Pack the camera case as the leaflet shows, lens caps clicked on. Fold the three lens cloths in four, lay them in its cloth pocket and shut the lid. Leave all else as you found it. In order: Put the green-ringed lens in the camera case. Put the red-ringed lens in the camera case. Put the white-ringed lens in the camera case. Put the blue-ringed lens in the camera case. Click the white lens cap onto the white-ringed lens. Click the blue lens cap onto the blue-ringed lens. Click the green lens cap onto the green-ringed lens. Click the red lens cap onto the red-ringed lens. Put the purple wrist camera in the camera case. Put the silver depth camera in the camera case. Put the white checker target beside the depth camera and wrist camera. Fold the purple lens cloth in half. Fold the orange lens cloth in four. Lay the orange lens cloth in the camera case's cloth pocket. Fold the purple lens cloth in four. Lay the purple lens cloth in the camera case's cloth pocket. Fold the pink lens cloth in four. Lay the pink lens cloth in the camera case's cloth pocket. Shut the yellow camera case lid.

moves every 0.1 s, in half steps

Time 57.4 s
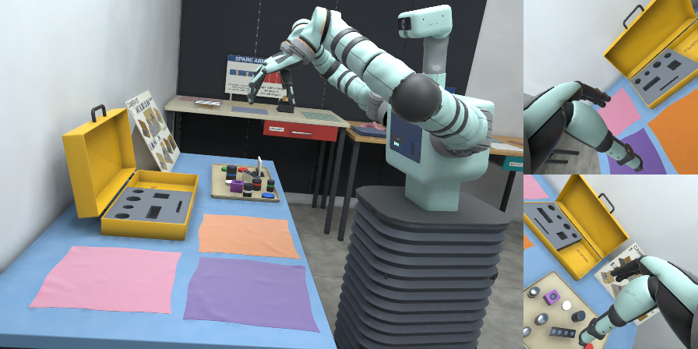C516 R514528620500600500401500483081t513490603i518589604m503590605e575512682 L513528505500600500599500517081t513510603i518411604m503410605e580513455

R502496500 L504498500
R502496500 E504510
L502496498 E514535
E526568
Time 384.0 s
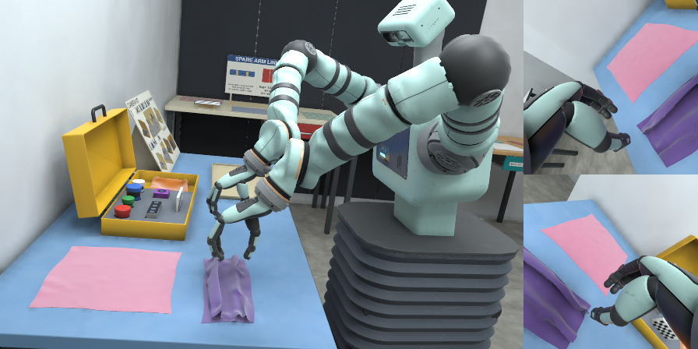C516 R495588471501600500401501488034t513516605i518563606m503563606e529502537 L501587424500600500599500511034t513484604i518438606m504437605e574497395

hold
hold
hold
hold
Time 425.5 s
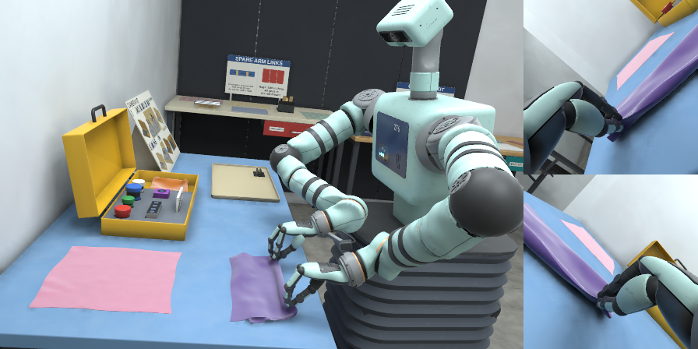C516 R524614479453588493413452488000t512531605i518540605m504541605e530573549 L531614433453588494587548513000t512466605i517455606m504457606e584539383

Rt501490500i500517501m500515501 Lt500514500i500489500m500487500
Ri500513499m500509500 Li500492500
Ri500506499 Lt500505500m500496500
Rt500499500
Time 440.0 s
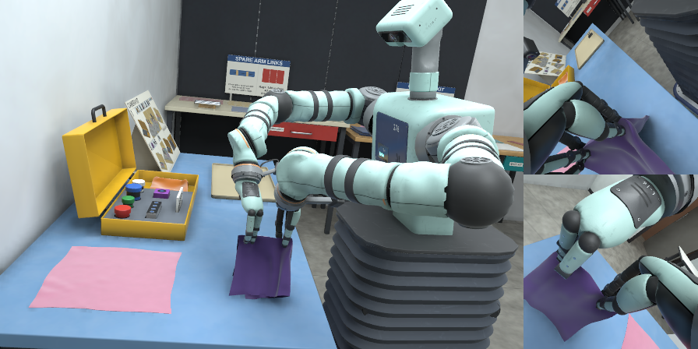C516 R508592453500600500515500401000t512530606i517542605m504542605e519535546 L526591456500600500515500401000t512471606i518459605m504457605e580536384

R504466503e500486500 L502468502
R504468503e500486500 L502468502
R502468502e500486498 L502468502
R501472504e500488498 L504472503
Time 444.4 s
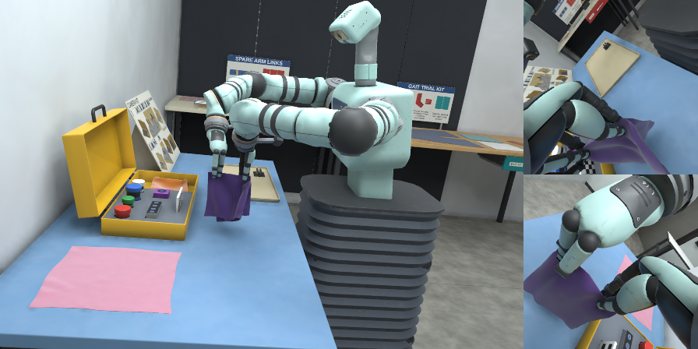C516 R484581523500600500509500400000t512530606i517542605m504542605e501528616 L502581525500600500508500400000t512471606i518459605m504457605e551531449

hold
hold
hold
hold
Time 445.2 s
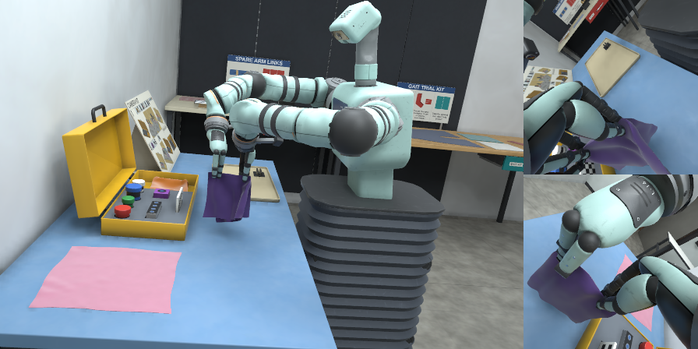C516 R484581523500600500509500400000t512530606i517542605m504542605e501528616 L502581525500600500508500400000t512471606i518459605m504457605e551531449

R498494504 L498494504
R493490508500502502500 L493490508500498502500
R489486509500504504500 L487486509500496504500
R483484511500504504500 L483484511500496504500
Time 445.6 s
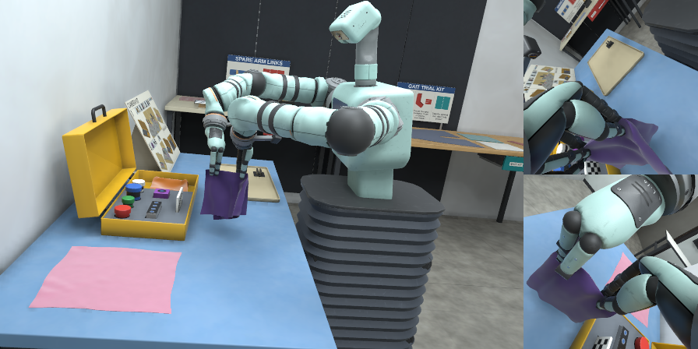C516 R482580524498600500507500400000t512530606i517542605m504542605e500527617 L500580525499600500510500400000t512471606i518459605m504457605e550531450

R479480515498504504500 L479480515500496504500
R475476516498506504500 L475478516500496506500
R473476518500506504500 L473476518500494506500
R473476518500506506500 L473476518500494506500
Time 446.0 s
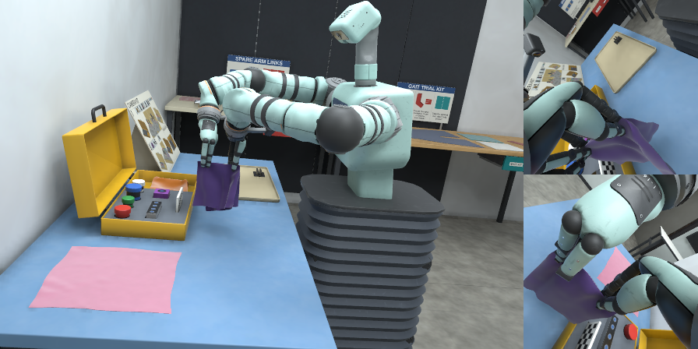C516 R475575528495600499503499400000t512530606i517542605m504542605e500525619 L493575529495600500514500401000t512471606i518459605m504457605e546531452

R475476516500506506500 L473476516500494506500
R475476516500506506500 L473478516500494506500
R473478516500506506500 L473478516500494506500
R471482516498506506500 L471480516500494506500
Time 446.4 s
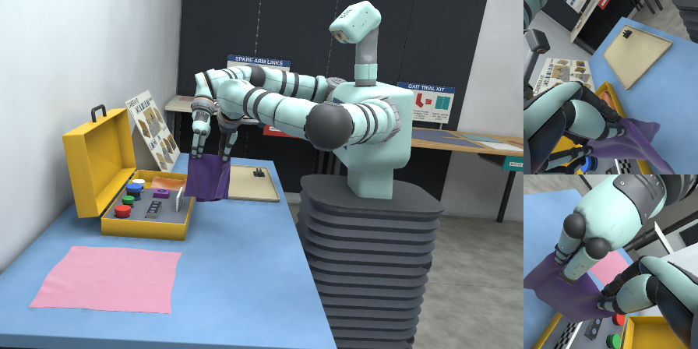C516 R469571530491600499499499400000t512530606i517542605m504542605e500523621 L487571532492600499518501402000t512471606i518459605m504457605e541530455

R469484516498506504500 L471486516500496506500
R469488516500506504500 L469488516500496506500
R469492516500504504500 L467492514
R467496514 L467496514500498504500
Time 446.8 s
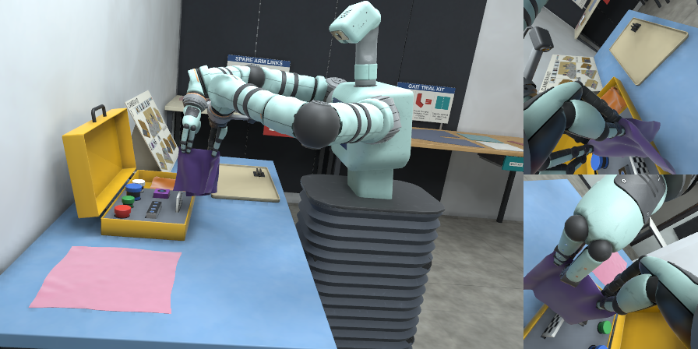C516 R460569534488599499495498400000t512530606i517542605m504542605e499523622 L478569535488599499521501402000t512471606i518459605m504457605e535531458

R465498514500504502500 L467498514
R467498514500504504500 L467498514500498502500
R467498516500504504500 L465498514500496504500
R467498516498504504500 L465498516
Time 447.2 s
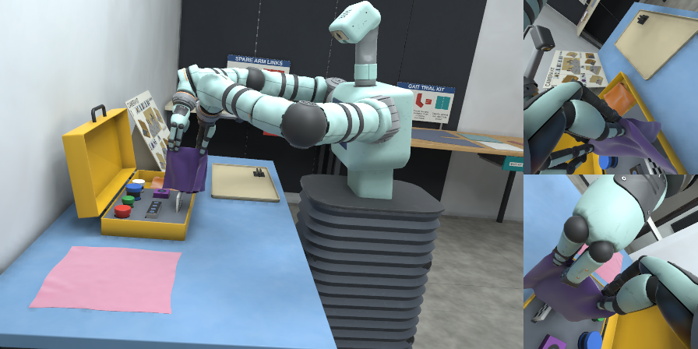C516 R452569537486599499492498400000t512530606i517542605m504542605e500525621 L470569538487599499523502403000t512471606i518459605m504457605e530532463

R467498514498504504500 L467498516500498504500
R465498514 L467498514
R467498514500504504500 L465498512500498504500
R467498516 L465498514
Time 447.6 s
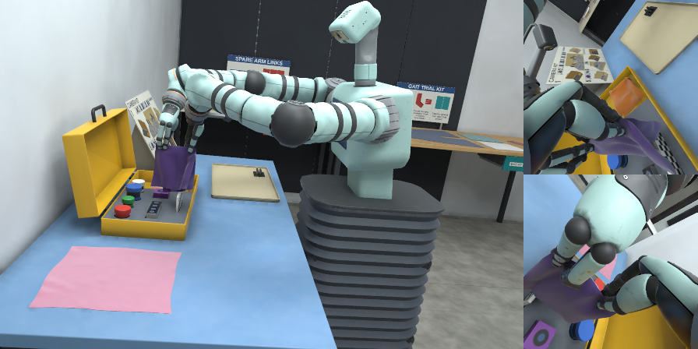C516 R445570539485599499490497401000t512530606i517542605m504542605e500528618 L463570540485599498524502403000t512471606i518459605m504457605e525533468

R467498516500504504500 L467498516500498504500
R469500516500504504500 L469500514500496504500
R473504514500504504500 L473504512500498504500
R479510515 L477510514502498504500
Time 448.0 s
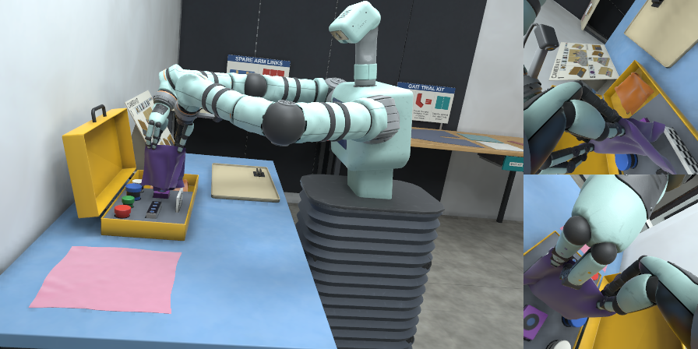C516 R436571542483599499487497401000t512530606i517542605m504542605e502529612 L454571543483599498525503403000t512471606i518459605m504457605e521534473

R487518515 L483516515
R493522516 L491522513
R497528516 L495528514
R501532516 L499532516
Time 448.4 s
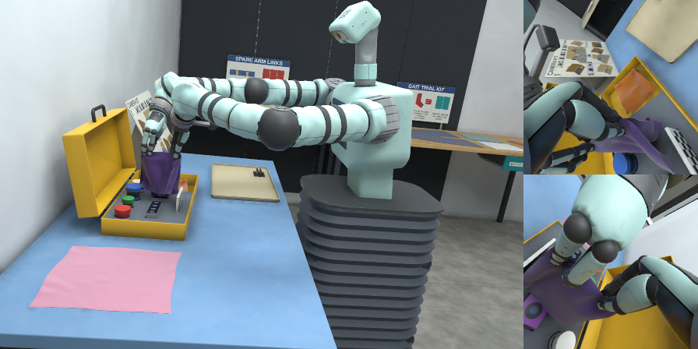C516 R433578545483598499487497401000t512530606i517542605m504542605e503533608 L452577546482598499526504403000t512471606i518459605m504457605e519538476

R505532518 L501532516
R505530520 L501532518
R502528524 L499530520
R502526526 L498526524
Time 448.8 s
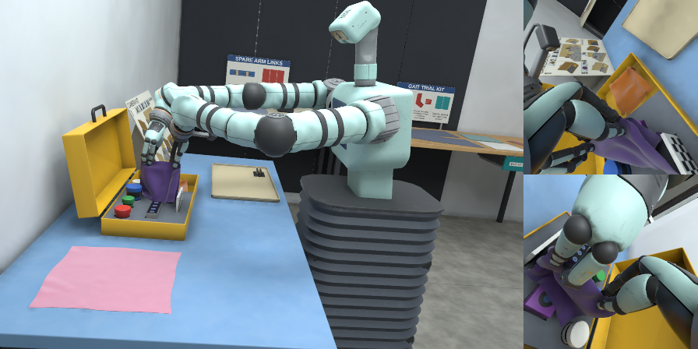C516 R433584548482598499487497401000t512530606i517542605m504542605e502537613 L451584549482598499526504403000t512471606i518459605m504457605e517542478

R502522528e494510528 L500522528
R504520532e492510531 L500520532
R501518536498500500500e494514530 L498520532
R499518536 L498518534
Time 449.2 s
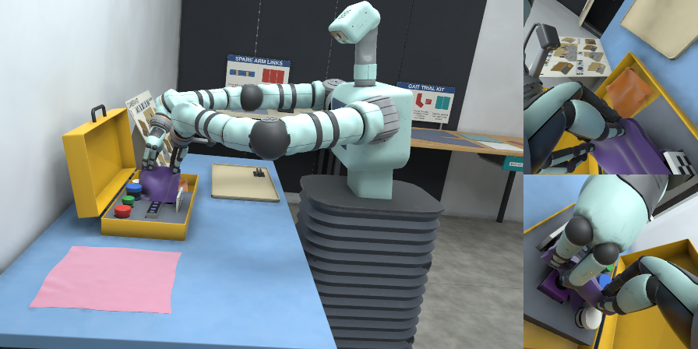C516 R432590554482598499487496401000t512530606i517542605m504542605e500539621 L450590556482598499526503403000t512471606i518459605m504457605e515545483

R501518536 L500518534
R501516536 L500516534
R501514536 L499514536
R499510538500500498500 L499512536
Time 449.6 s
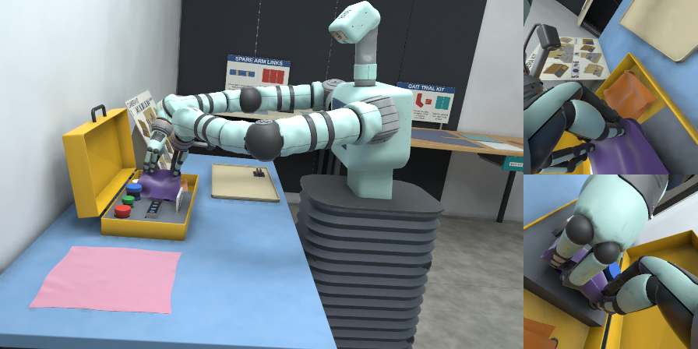C516 R431595563482598498487496401000t512530606i517542605m504542605e499542628 L450595564482598499526503403000t512471606i518459605m504457605e513548489

R501510538 L499510538500500500500
R501508538500500498500 L499508538500500498500
R501508540 L499506538
R501506538500500498500 L499506538500500498500
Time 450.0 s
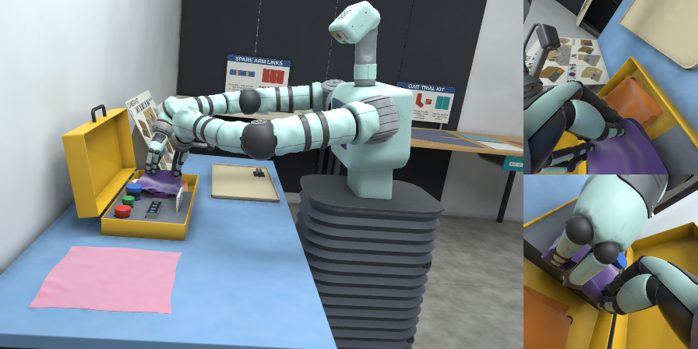C516 R431597572484599499487496401000t512530606i517542605m504542605e499544635 L449597573484599499526503403000t512471606i518459605m504457605e510549496

R501506538 L499508538
R501506538500500498500 L501508536
R502504534 L502506532500500500500
R504504526500500498500 L500504526
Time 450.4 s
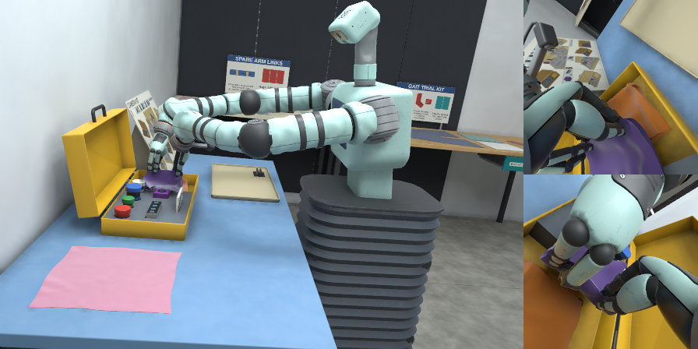C516 R430599579485599498487496401000t512530606i517542605m504542605e499546640 L449599580485599499526503403000t512471606i518459605m504457605e509550504

R503502520 L501502520500500500500
R503500514 L501500514
R504498506
L504496500500500500500
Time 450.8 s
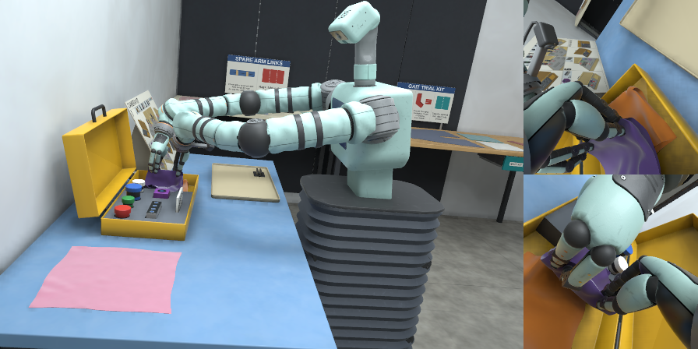C516 R430600582486599498487496401000t512530606i517542605m504542605e500546642 L448600583485599499525503403000t512471606i518459605m504457605e508551507

hold
hold
hold
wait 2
R506494500 L504498498
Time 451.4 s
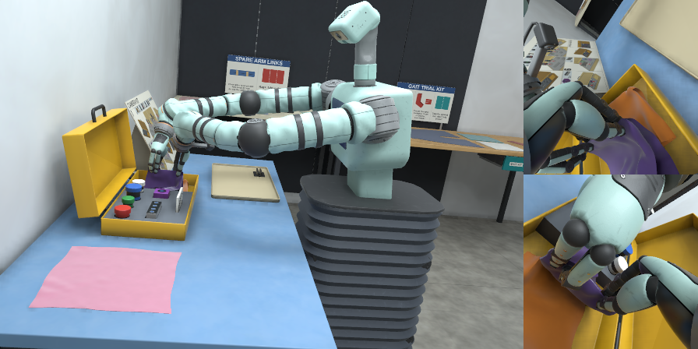C516 R430600582486599498487496401000t512530606i517542605m504542605e500546642 L448600583486599499525503403000t512471606i518459605m504457605e508551507

hold
R504496500
L502496498
hold
R504498502 L502496500
R504498504 L504498504
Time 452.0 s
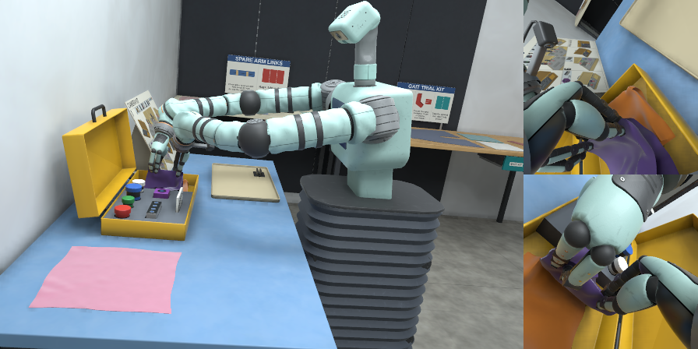C516 R430600582486599498487496401000t512530606i517542605m504542605e500546643 L448600583486599499525503403000t512471606i518459605m504457605e508551507

R503500508 L503502510
R503504512 L501504512
R503506516502500498500e500500496 L501506516500500498500
R503508520e500500496 L503508520
